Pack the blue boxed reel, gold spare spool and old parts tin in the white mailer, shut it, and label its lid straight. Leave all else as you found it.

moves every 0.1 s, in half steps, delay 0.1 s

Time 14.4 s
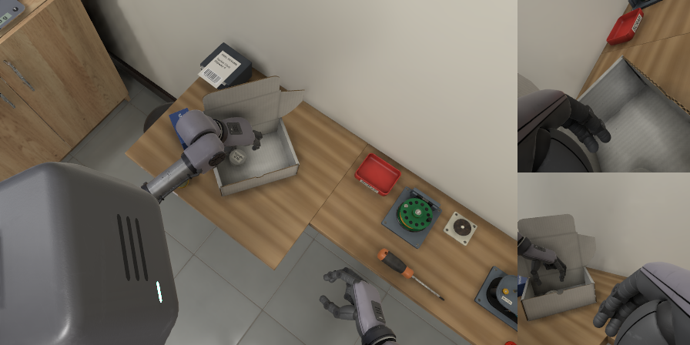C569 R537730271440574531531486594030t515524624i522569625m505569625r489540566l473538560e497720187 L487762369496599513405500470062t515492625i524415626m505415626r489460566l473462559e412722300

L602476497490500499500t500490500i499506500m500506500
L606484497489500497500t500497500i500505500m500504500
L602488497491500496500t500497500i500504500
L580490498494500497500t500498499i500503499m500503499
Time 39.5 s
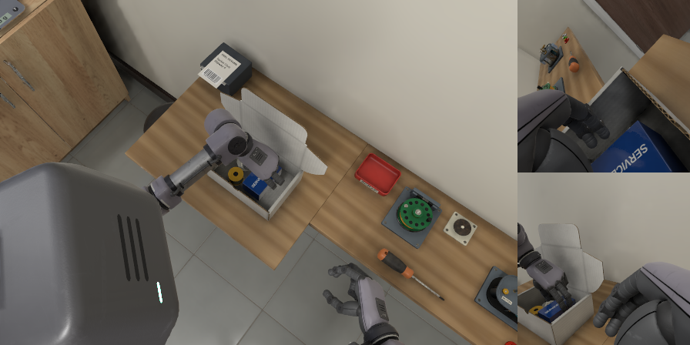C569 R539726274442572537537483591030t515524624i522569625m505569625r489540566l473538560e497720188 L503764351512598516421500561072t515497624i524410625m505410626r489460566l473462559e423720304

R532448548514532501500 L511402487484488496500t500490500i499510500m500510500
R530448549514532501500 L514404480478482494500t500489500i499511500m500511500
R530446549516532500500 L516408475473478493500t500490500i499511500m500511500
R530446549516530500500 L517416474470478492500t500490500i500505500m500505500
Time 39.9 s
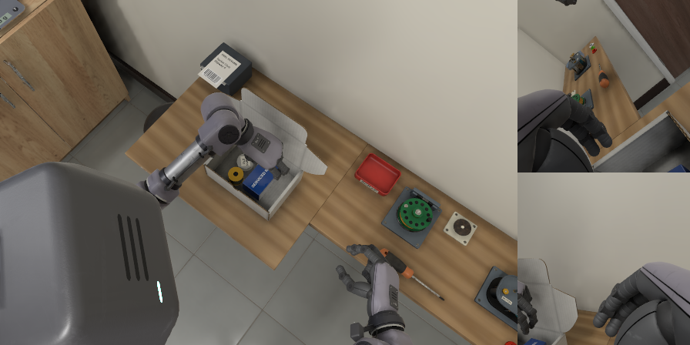C569 R547715285452567557557474578030t515524624i522569625m505569625r489540566l473538560e495721195 L505743347515599506415510551048t515485625i523423625m505422626r489460566l473462559e423719306

R529450548514530501500 L518424478468476493500t500492500i500505500m500505500
R530452545513528499500 L520428482470476492500t500497500i500504500m500504500
R524462537512524500500 L521434484470476492500i500501500m500501500
R516472528509518500500 L521440484470476492500t501495499i500503500m500504499r500500499l500500499
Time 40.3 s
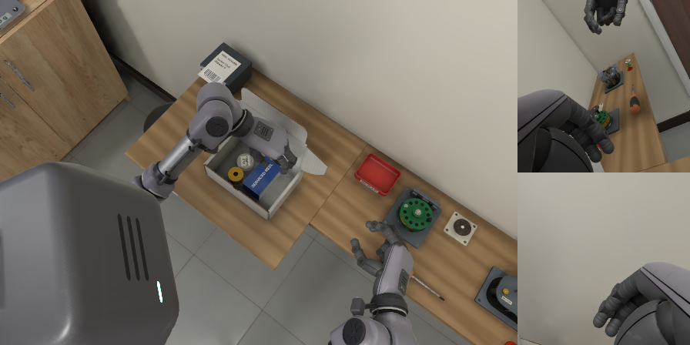C569 R553704296465560572572467562030t515524624i522569625m505569625r489540566l473538560e490721208 L509727342522597487408525532033t515477625i523430625m505429626r489460566l473462559e423718308

R508486514 L521446488470476492500t500499500i500501500m500501500r500501500l500501500
L520450491470476492500t500497499i500502499m500502499r500501500
L518456492470476492500t500501500i500499500m500499500r500500501l500500501
L519458494470476492500i500499500
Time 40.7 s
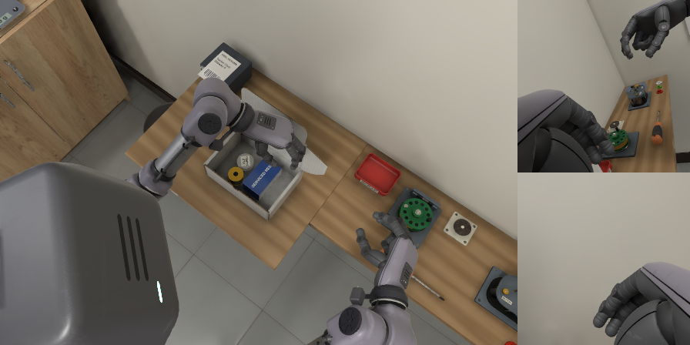C569 R555701299470558576575466556030t515524624i522569625m505569625r489540566l473538560e488720214 L513716339530592473407534512029t515475624i522431625m505431625r489460566l473463559e423718310

L520462495470476492500
R500500500 L522462494470476492500
L522464494470476492500
L521468497470476492500m500501500
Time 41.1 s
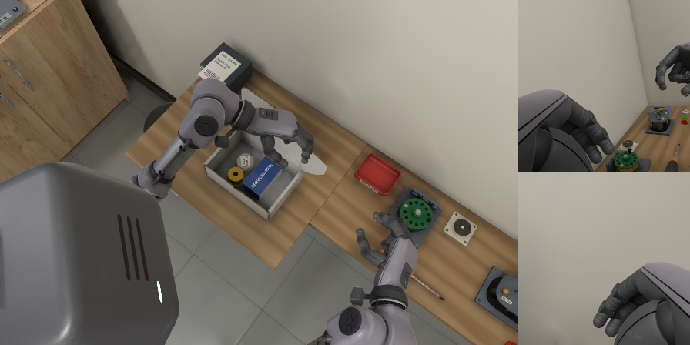C569 R555701298470558576575466556030t515524624i522569625m505569625r489540566l473538560e488720214 L519706337543581459410539484030t515475624i522430625m505430625r489460567l473462560e424718309

L520470498473476493500
L521468497473476493500
L521470497472476491500
L521472497472476491500
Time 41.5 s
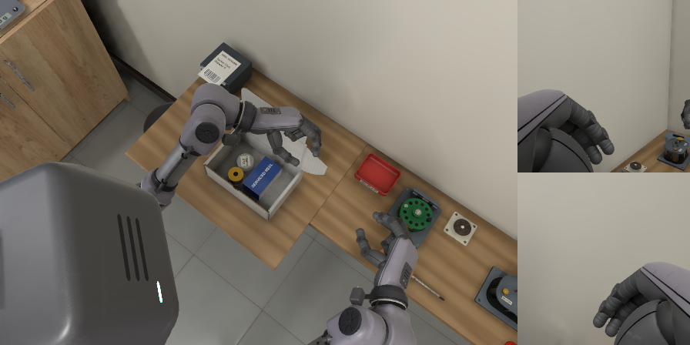C569 R555701298470558576575466556030t515524624i522569625m505569625r489540566l473538560e488720214 L523700336553570452416539463030t515476624i522430625m505431625r489460567l473462560e426719304

L515478498478482494500
L511484499484486496500
L506492499
L502498499497498499500
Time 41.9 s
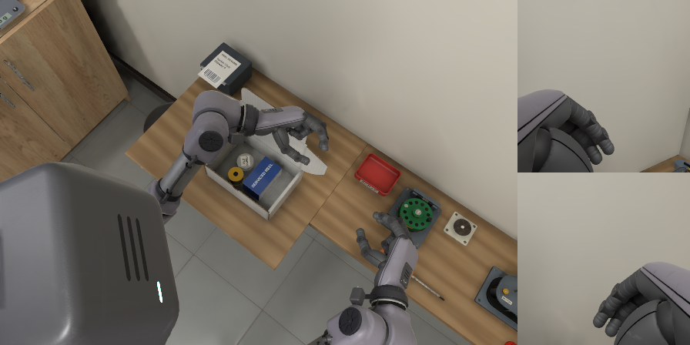C569 R555701298470558576575466556030t515524624i522569625m505569625r489540566l473538560e488720214 L527694336564558450425535444030t515476624i523430625m505431625r489460567l473462560e429719299

hold
hold
B500501501
B503506510
B508516527
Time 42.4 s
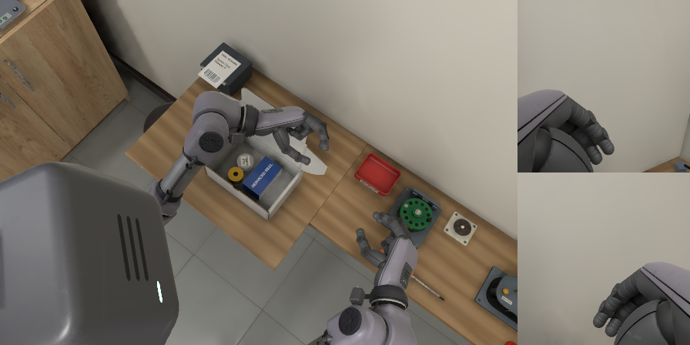C569 R555701299470558576575466557030t515524624i522569625m505569625r489540566l473538560e488720214 L527694336564557449425534444030t515476624i522430625m505431625r489460567l473462560e429719298

B513526545
B516534557
B518537563
B516535559
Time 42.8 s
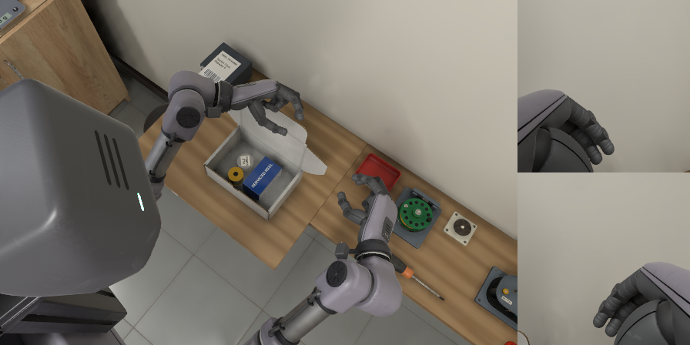C569 R544701324461558571568466565030t515524624i522569625m505569625r489540566l473538560e487720232 L512694357570557457432535435030t515476624i523430625m505431625r489460567l473462560e419719308

R501500497 B513529549
B509519533
B504508514
hold
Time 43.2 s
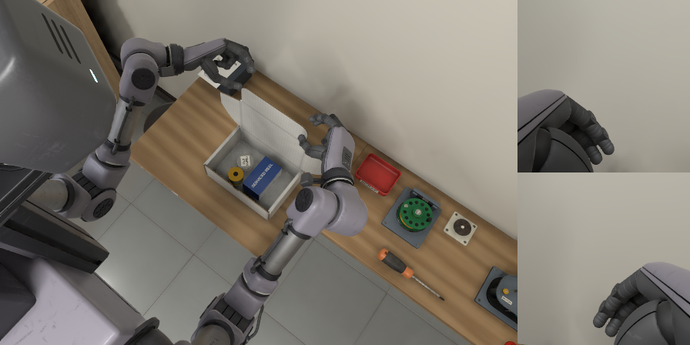C569 R527701352451558565558466574030t515524624i522569625m505569625r489540566l473538560e483720254 L490694381575558468442535427030t515476624i523430625m505431625r489460567l473462560e405719320

hold
hold
hold
hold
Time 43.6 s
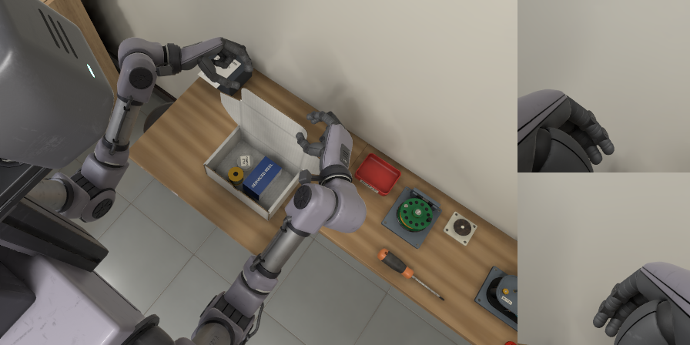C569 R526701354451558565557466574030t515524624i522569625m505569625r489540566l473538560e483720255 L489694382575558468442535426030t515476624i523430625m505431625r489460567l473462560e405719320

hold
L500516500
L499530503
L499536503
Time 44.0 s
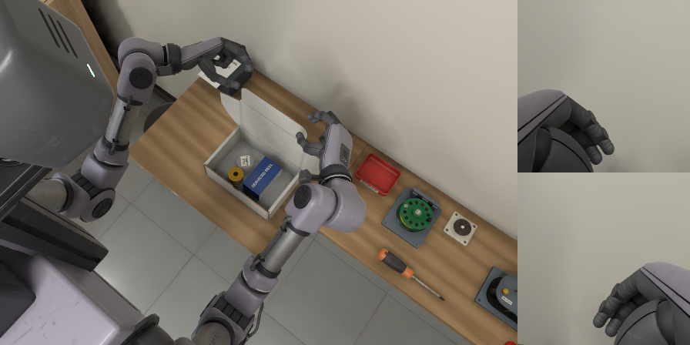C569 R526701354451558565557466574030t515524624i522569625m505569625r489540566l473538560e483720255 L489694382575558468443535426030t515476624i522430625m505431625r489460567l473462560e404719319

L499532503
L501520502500498500500
hold
hold
